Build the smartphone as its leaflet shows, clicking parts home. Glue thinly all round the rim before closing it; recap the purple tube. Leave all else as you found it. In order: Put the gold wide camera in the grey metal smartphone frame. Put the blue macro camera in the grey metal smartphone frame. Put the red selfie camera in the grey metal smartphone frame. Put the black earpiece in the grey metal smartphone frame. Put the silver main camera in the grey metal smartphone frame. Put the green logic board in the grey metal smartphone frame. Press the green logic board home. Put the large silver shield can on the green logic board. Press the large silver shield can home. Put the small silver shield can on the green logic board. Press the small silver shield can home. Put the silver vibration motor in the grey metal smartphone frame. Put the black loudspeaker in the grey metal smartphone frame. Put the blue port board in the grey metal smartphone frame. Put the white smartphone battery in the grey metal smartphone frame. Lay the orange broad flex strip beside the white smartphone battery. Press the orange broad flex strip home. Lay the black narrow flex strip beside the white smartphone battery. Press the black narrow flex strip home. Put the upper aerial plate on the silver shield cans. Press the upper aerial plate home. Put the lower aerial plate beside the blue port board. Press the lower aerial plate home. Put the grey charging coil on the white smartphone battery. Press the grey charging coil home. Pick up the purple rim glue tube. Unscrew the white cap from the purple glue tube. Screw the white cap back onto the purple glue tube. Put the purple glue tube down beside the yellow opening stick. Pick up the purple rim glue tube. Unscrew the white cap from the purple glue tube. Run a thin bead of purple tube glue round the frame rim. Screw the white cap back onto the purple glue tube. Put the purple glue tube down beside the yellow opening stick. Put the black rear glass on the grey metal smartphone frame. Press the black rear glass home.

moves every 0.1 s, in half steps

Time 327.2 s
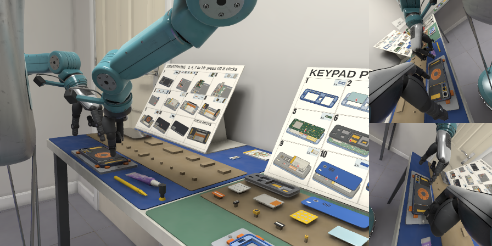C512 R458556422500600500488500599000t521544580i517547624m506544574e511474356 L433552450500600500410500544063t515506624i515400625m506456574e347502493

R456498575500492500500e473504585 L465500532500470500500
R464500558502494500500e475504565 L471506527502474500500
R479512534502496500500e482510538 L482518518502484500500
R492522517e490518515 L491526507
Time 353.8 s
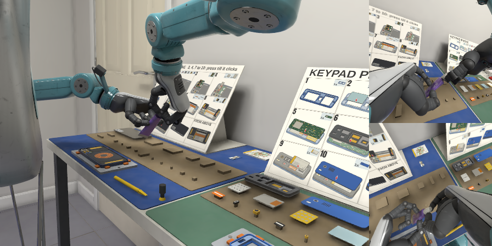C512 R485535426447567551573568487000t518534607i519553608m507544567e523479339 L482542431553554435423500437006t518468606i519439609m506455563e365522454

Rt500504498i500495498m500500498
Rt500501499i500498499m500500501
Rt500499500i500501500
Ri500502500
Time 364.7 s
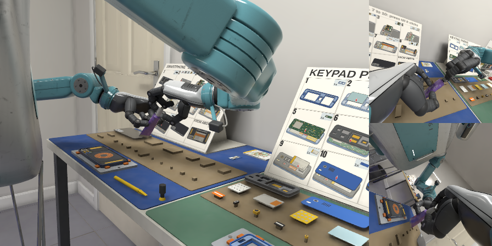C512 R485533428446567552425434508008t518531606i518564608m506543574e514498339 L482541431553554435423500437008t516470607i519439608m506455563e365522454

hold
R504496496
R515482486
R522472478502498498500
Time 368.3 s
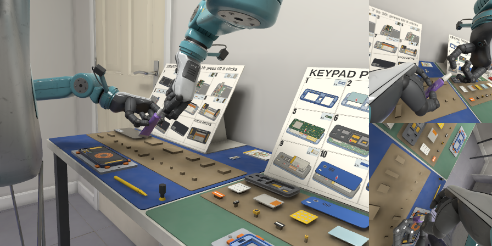C512 R490529423446567551506563423008t518531606i518564608m506543574e520477347 L482541431553554435423500437008t517470607i519439608m506455563e365522454

R500502500520474480500
R500502498520476482500
R500500498520476482500
R500500500520474480500
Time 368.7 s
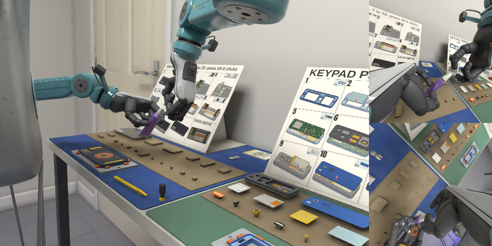C512 R490529423446567551528572436008t518531606i518564608m506543574e522476344 L482541431553554435423500437008t517470607i519439608m506455563e365522454

R502500500522474480500
R500500500522474480500
R500500498520474480500
R500500500520474480500
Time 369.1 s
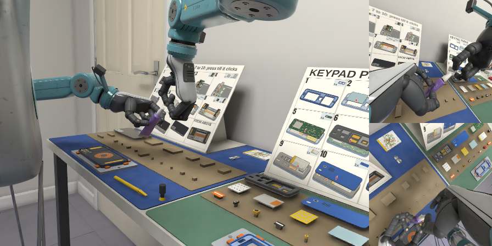C512 R490529422446567551550574455008t518531606i518564608m506543574e523475341 L482541431553554435423500437008t517470607i519439608m506455563e365522454

R500500500520474482500
R502502498520476482500
R500500498518478482500
R500500500516480484500 Lt502487495
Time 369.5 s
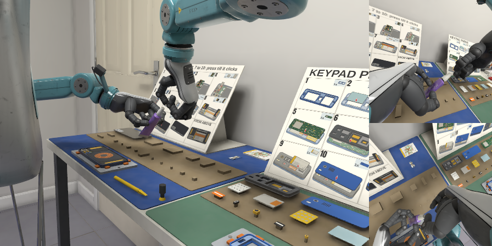C512 R490529422446567551566571476008t518531606i518564608m506543574e524476336 L482541431553554435423500437008t517470607i519439608m506455563e365522454

R500500500513484487500
R500502500509490491500
R500500500
hold
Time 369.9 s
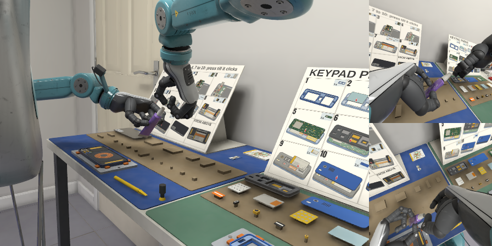C512 R490529422446567551572568486008t518531606i518564608m506543574e525476334 L482541431553554435423500437008t518470607i519439608m506455563e365522454

hold
hold
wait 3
R496502504492506503500
R491502507482514504500
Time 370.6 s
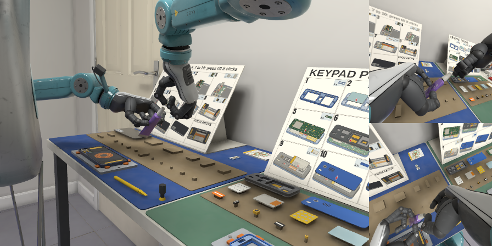C512 R490529423447568550571568482008t518531606i518564608m506543574e524476335 L482541431553554435423500437008t518470607i519439608m506455563e365522454

R489502511478518504500
R487502511478518504500
R485508514482514504500e488492541
R483516514490510503500
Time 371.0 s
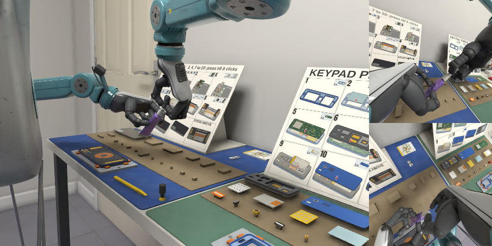C512 R487531425451573546566567465008t518531606i518564608m506543574e522474345 L482541431553554435423500437008t518470607i519439608m506455563e365522454

R485520514
R487520511498500500500
R493512509
R496504504500500500500
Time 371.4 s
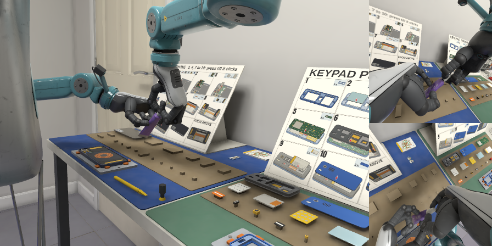C512 R485534427451574546565566463008t518531606i518564608m506543574e520476349 L482541431553554435423500437008t518470607i519439608m506455563e365522454

hold
hold
hold
Rt500504500i501495500
hold
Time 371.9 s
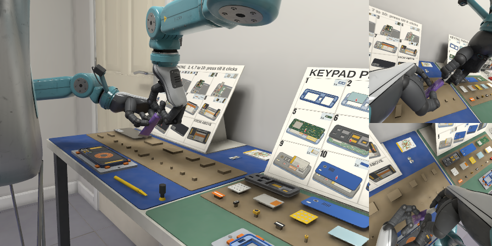C512 R485534427451574546565566463007t518531607i518563608m506543574e520476349 L482541431553554435423500437008t518470607i519439608m506455563e365522454

Rt500504500i501495500
Rt500499500i500495500
Rt500497500i500495500
Rt500500499i500498499
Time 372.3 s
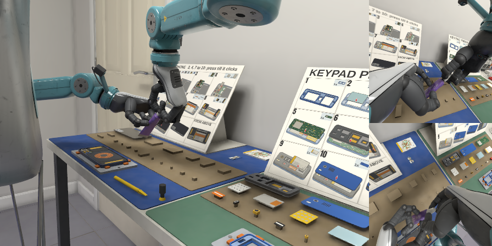C512 R485534427451574546565566463003t518532607i518557609m506543574e520476349 L482541431553554435423500437008t518470607i519439608m506455563e365522454

Rt501505497i501497497m500500498
Rt501509496i501495496m500500497
Ri501494496m500500497
Rt500508497i501492496m500500497
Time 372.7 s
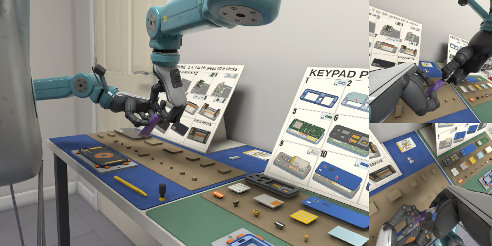C512 R485534427451574546565566463001t518534605i519556607m506544572e520476349 L482541431553554435423500437008t518470607i519439608m506455563e365522454

Rm500500497
Rm500500497
Rm500500497
R500500500502498498500
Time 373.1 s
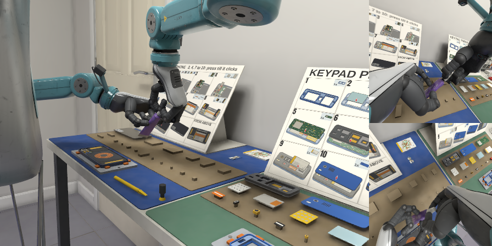C512 R485534427451574546565566463001t518535606i518556608m506544568e520476349 L482541431553554435423500437008t518470607i519439608m506455563e365522454

R502500500509486491500t500508496m500500497
R502500500520470482500
R504500500533450468500m500500497
R504500502542436459500
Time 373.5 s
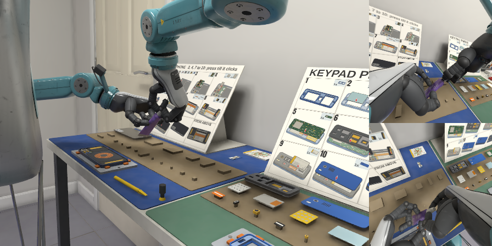C512 R485534427451574546578561487000t519535606i518556608m506544565e522476345 L482541431553554435423500437008t518470607i519439608m506455563e365522454

R504500502548430455500
R502500502550428455500m500501499
R502498502550426455500 Lt501485492i503516489
R502498502548428455500
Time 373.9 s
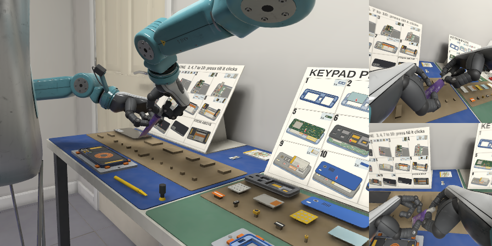C512 R485534428451574546584527547001t519534606i518557608m506544563e524478333 L482541432554554435423500436009t518472610i519442604m506455563e365522454

R502498504548428455500e499532436 Lt500483490i502513494
R502498504550426455500e487560429 Li502510497
R502502502550426455500 Lt501491495i500503504
R502500500550428455500 Lt499505502i497494509m500501511
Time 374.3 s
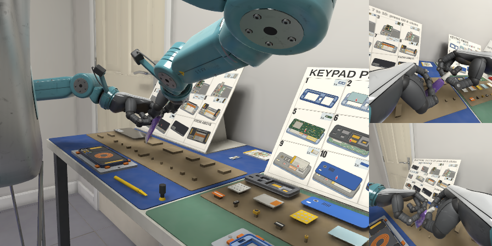C512 R485534428451574545549480585001t518535606i518556608m506545563e523486320 L482541431553554435423500437000t518462605i521451601m506455563e365522454

R500498502548428457500 Li498498507
R498498504548428457500e512464535 Lt500501500i499497503
R498496504550428457500e515444565 Lt501492497i501505497m500500501
R500494504543442465500e511446567 Lt502485492i502510493m500500497
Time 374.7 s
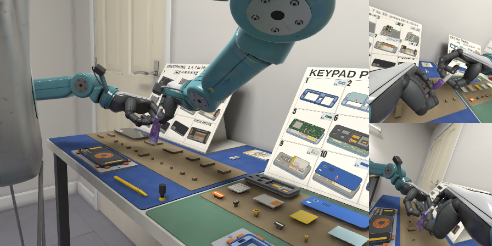C512 R485534429451574546491443582001t517535606i518557608m506545563e525480326 L482541431553554435423500437000t518463605i520449606m506457574e365522454

R500496502522468482500 Lt502485492i502511493
Li502511494m500500497
Rt501508497i502491494 Lm500500497
R500500500500500500500 L500500500t501489495i502509495m500500497
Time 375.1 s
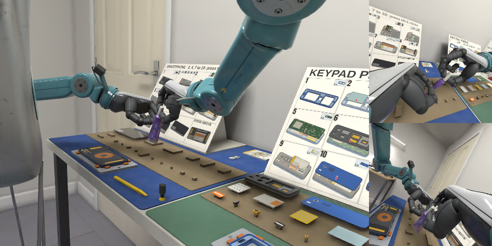C512 R486533429451574546475437574001t517535606i518556608m506545563e525476331 L482541431553554435423500437000t518461605i520450606m506456569e365522454

Lt501493497i501506497m500500497
Lt500498499i500502500m500500497
Lt499500500i500500501m500500497
hold
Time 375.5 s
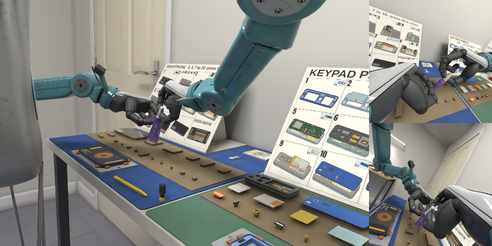C512 R486534429451574546475437574001t517535606i518556608m506545563e525476331 L482541432553554435423500437000t518461606i520450607m507456566e365522454

Li500499500m500499500
Lt500499499m500500501
R500498500 Lm500500502
R500496498 Lm500500502
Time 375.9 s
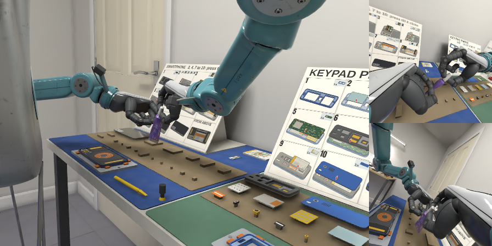C512 R486533429451574546475437574001t517535606i518556608m506545563e525476331 L482541432553554435423500437000t517462605i520449606m507456566e365522454

R502496498e502490502
R504496498e502486504 Lt501499500i500501500m500500501
R504494498e502486504 Lm500500501
R504494496e502488502
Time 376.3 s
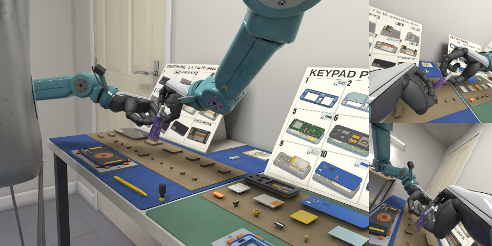C512 R486533428451574546475437574001t517535606i518556608m506545563e526474331 L482541432553554435423500437000t518462606i520449607m507456568e365522454

hold
hold
Lt500498499
hold
Li500501500
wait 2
Lt500498500i500502500
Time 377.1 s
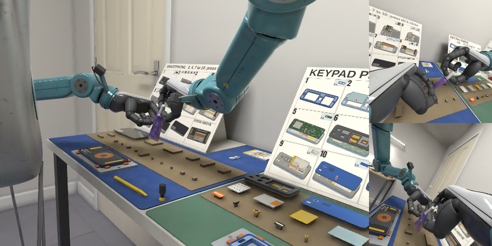C512 R487532428451574546475437574001t517535606i518556608m506545563e526473331 L482541432553554435423500437000t517461606i520449607m507456568e365522454

R500498500
hold
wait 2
Li500501499
Rt502507497
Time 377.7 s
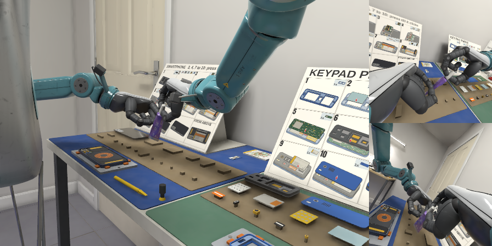C512 R487532428451574546475437574001t517535606i518556608m506545563e526473331 L482541432553554435423500437000t517461606i519450607m507456568e365522454

hold
hold
hold
L498498502t500499499i501500500
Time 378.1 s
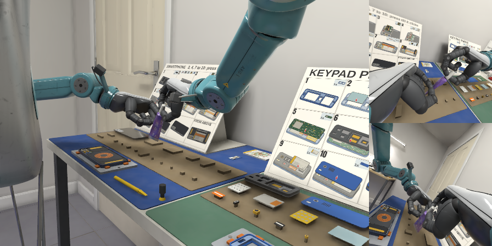C512 R487532428451574546475437574001t517534606i518556608m506545563e526473331 L482541432553554435423500437000t517461606i519450607m507456568e365522454

L495494507t500504501i499494501m500500502
L493492509t500510501i498485501
L491490511t500514500i498482500m500500506
L489490513t500511500i498486500m500500502
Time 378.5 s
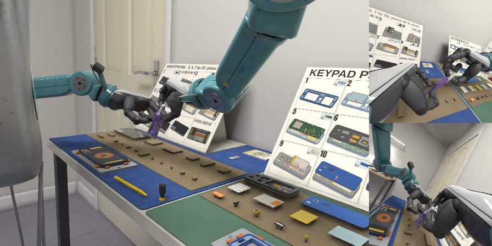C512 R487532428451574546475437573001t518534606i519556608m506545563e526473331 L480540433553554435423500437008t517470607i518437608m507456571e363521455

L490488515t500506501i499494500m500500504
R500502500496506504500 L489490513t500502500
R500502500493514509500 L493492511
R502500500489518511500 L496496504497494508500
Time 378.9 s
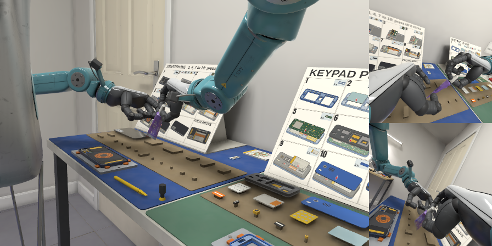C512 R487532428451573547480438576001t518534606i519556608m506545563e526474330 L478538436553554435423500437017t517475607i517431608m507456574e361518458

R502500500489520511500 L498496500496488517500
R500500500487522513500 L500496498494486521500
R500502498487524513500 L500498498494484523500
R500500500486524516500 L500498498494484521500
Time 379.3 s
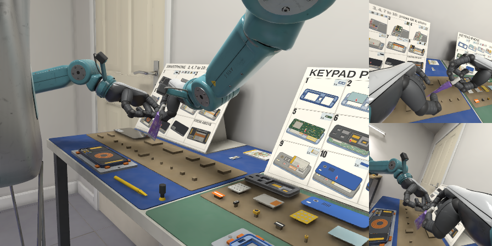C512 R487532428451573548498445583001t518534606i519556608m506545563e525478324 L478537436552559438430487430017t517475607i517431608m507456575e364521455

R502500500486526516500 L500498500496486519500
R500500500484528518500 L502498500497492512500
R500502498484528518500
R502500498488524515500
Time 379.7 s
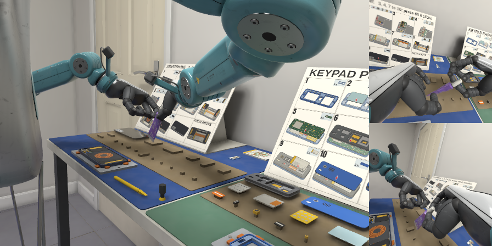C512 R487532428451573548520456587001t518534606i519556608m506545563e522489317 L478537436550562440436479426017t517475607i517431608m507456575e367523453

R502500498489520511500
R502500500491516509500
R500500502493516509500
R500500502493516509500
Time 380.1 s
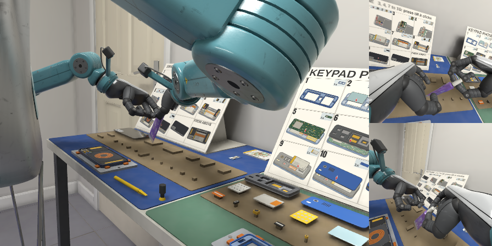C512 R487532428452573549535464587001t518534606i519556608m506545563e516499313 L478537436550562440436479426017t517475607i517431608m507456575e367523453

R500502500491516509500
R500502500491516509500
R500500500491518511500
R500500502491518511500
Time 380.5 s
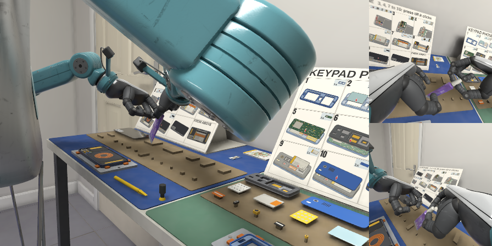C512 R487533428453573550547473584001t518534606i519556608m506545563e512505312 L478537436550562440436479426017t517475607i517431608m507456575e367523453

R500500502489516511500
R498502502489516511500
R498500500491516509500
R500500500491518509500
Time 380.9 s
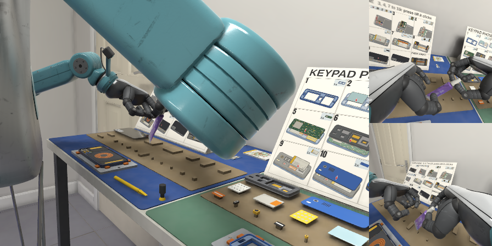C512 R487533428453573550559483579001t518534606i519556608m506545563e509509313 L478537436550562440436479426017t517475607i517431608m507456575e367523453

R500500500489518511500
R498502502489518511500
R500502502491516509500
R500500502491516509500
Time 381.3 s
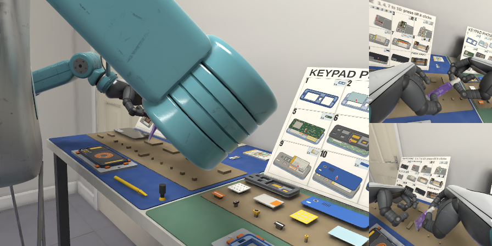C512 R487533428454573551569494572001t518534606i519556608m506545563e507512315 L478537436550562440436479426017t517475607i517431608m507456575e367523453

R500500500489518511500
R498500500489518511500
R500500500489518511500
R500500502491516509500
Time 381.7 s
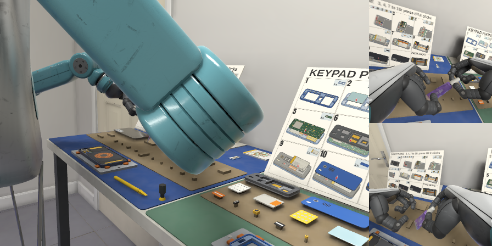C512 R487533428455573551578505562001t518534606i519556608m506545563e505514318 L478537436550562440436479426017t517475607i517431608m507456575e367523453

R500502502491516509500
R498502500489516511500
R498500500489518511500
R500498502491518509500
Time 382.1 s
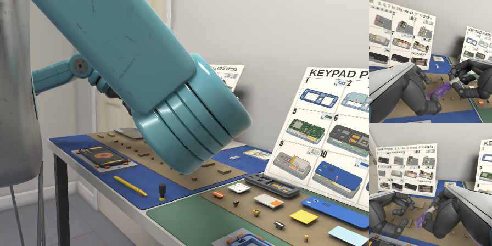C512 R487533428455574551584515552001t518534606i519556608m506545563e503515322 L478537436550562440436479426017t517475607i517431608m507456575e367523453

R500500502491516509500
R500500500491516509500
R500500500489516511500
R500500500489516511500
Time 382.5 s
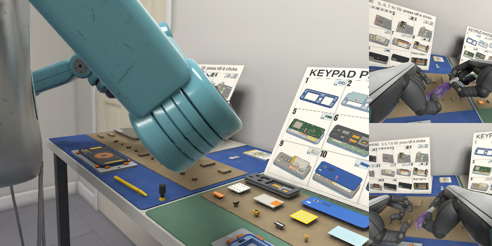C512 R487533428456574551588524540001t518534606i519556608m506545563e502516326 L478537436550562440436480426017t517475607i517431608m507456575e367523453

R500502502491516509500
R498502502491516509500
R498500500491516509500
R498500500487520513500t500507498i502491494
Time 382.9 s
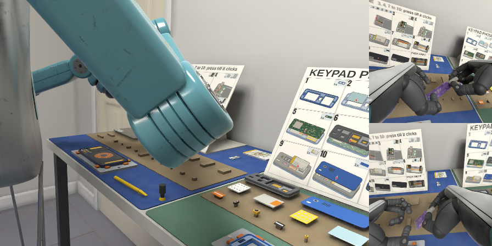C512 R487533429457574551590533528001t518534606i519556608m506545563e500517331 L478537436550562440436479426017t517475607i517431608m507456575e367523453

R498500502484526516500e506488536
R498500502484528518500e516478537
R500500502484528516500e517474532
R500502500484526516500e515476531
